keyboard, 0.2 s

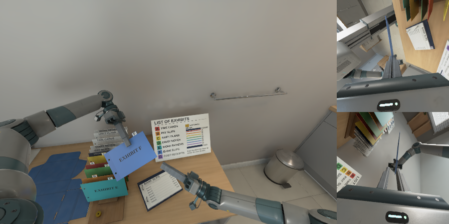R -21 576 357, -87 -27 41, -7 -75 -66, 24. L -190 501 427, 51 59 -63, 6 70 71, 1. Base. Camera 852, 0 59 81, 100 0 0

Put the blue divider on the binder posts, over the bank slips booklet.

R> a5 r9 i2 L> s1 x1
